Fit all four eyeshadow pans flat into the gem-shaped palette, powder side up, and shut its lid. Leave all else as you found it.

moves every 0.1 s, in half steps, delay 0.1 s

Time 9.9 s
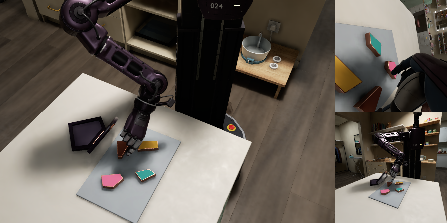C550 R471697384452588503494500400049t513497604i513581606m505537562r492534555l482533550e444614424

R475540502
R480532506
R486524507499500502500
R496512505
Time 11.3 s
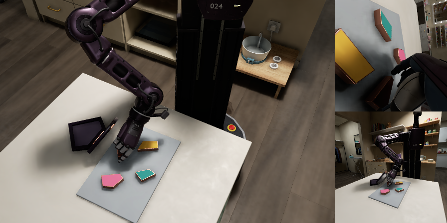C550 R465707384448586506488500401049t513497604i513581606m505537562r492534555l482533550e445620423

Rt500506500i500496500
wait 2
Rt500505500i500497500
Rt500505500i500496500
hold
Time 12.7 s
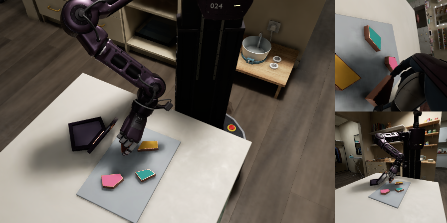C550 R470695384453588505491501400038t513506604i513575605m505537558r492534552l482533547e444614424

R507400543502494486500
R483404547502496486500
R462414542501498487500m500500499r500501499l500501499
R436446511
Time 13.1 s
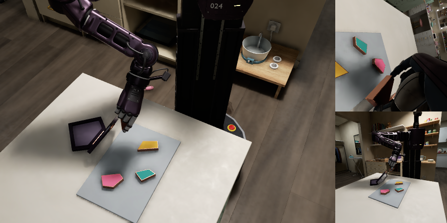C550 R469676392462592505495503400037t513506604i513575605m505537556r492534550l482533545e433605438

R417480474500502500500
R410510447500502504500
R415524436499502506500r500501499
R415534436499502508500
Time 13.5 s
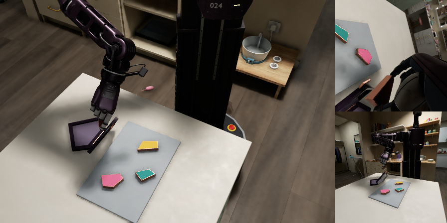C550 R453673387463593505494503400037t512506604i513575605m505537555r492534550l482534545e428604454

R415538440498502510500
R410542456497500512500
R409544477497496512500
R419554510498492514500
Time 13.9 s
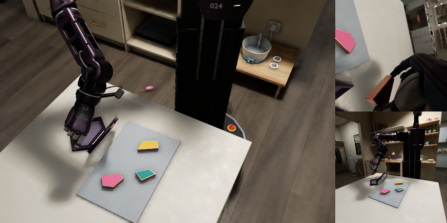C550 R435680376457590505494502400037t513506604i513575605m505537555r492535549l482534545e429605450

R440564541498490514500
R472570562497490512500
R502566569497492507500
R520554564498494504500
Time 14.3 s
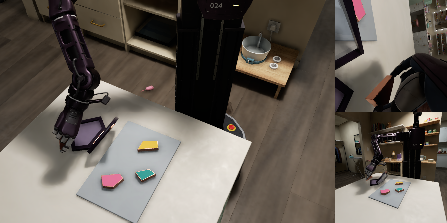C550 R424693384449586500500500400037t513506604i513575605m505537555r492535549l482534545e428608453

R524542559499496502500
R523532547500496500500
R517524536
R511514520
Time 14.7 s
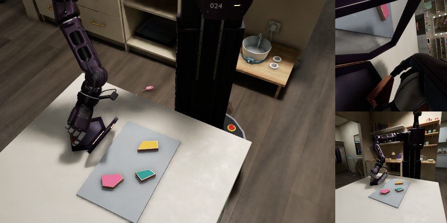C550 R427701394448586498503500400037t513506604i513575605m505537555r492535549l482534545e428611456

hold
hold
hold
R502502501499498502500
R503506503498494504500
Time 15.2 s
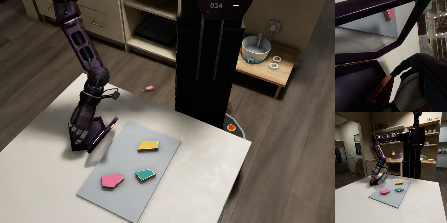C550 R429703396449586498503500400037t513506604i513575605m505537555r492535549l482534545e428611456

R502510505500494504500e500508504
R501510503501496503500
R499508502
R503506499
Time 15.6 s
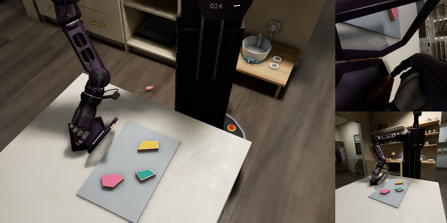C550 R428705397447585496507500400037t513506604i513575605m505537555r492535549l482534545e428613456

R503508499
R501506498
R498504495
R500502496
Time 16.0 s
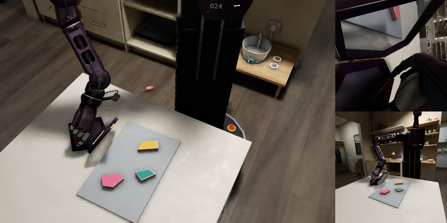C550 R428706397447585496507500400037t513506604i513575605m505537555r492535549l482534545e428614455

R501502498
hold
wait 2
Rt500504500i500496500
Rt501500500i500499500
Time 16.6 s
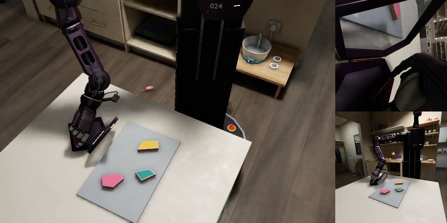C550 R428707396447585496507500400037t513506604i513575605m505537555r492535549l482534545e428614454

Rt500498500i500502500
R502496501t500497500i500502500
R503476499500492500500i500502500
R506452496499484497500
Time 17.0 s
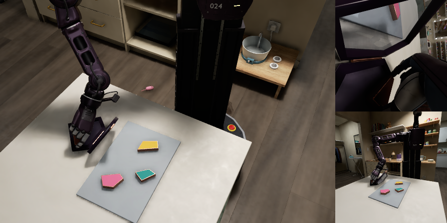C550 R428707396447585496507500400040t513504604i513577605m505537555r492535549l482534545e428614455

R511438490500470496500i500499500m500500503r500500502l500500501
R518438484500456496500t500499500i500499500m500500505r500500503l500500502
R527442475502448495500m500500505l500500503
R533446471502448495500m500500504r499500503l500499504
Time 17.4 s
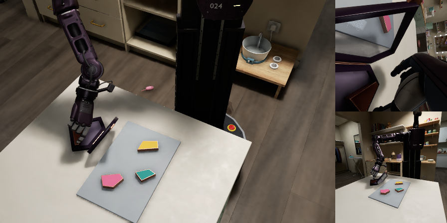C550 R430696394451586486526499403042t513502604i513577605m505537557r492535550l482534545e426609464

R536452468502450495500m500500503
R537462471502452495500
R534470473502456496500r500500501
R529480478501464498500
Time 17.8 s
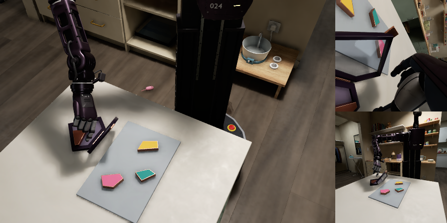C550 R437687388461588473558500418042t513502604i513577605m505537562r491535553l482533549e426606468

R527486484503468499500
R529490484503468497500r500499501
R534492482503464497500
R541494481503460497500
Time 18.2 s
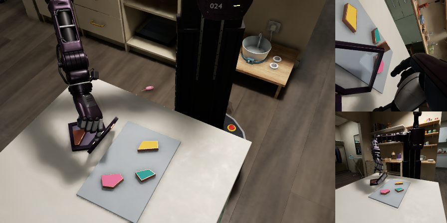C550 R442683384470589466575500434042t513502604i513577605m505537562r491535554l482533549e426606466

R547496479505456498500r500499501
R552500477505452498500
R553506475505448498500
R553510475505446498500
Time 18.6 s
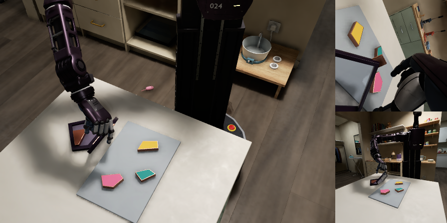C550 R451683379483591462591500459042t513502604i513577605m505537562r491534555l482533549e427609459

R553514475504448500500
R552516473504448500500
R550520472506448501500
R548522471506448501500
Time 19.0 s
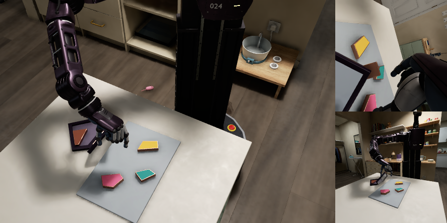C550 R462686374498592461600500495042t513502604i513577605m505537562r491533556l482533549e430614448

R547526473505448502500
R545528472505450502500
R546532470505450502500
R546534470505450504500
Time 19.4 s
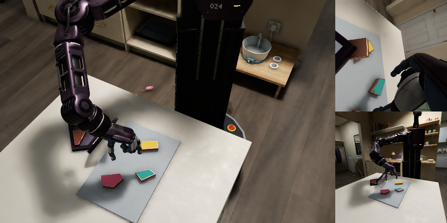C550 R472691368511594467595500531042t513502604i513577605m505537562r491533556l482533549e439622432

R543530473505454504500
R534524478505462504500e572516436
R521514487503478503500e548506460
R509502495499492502500
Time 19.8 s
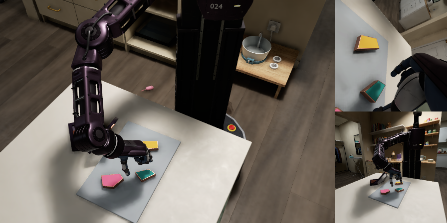C550 R479697363518595474582500557042t513502604i513577605m505537562r491533556l482533549e454628417

hold
hold
hold
R507514503t500505500i500495500l501500501
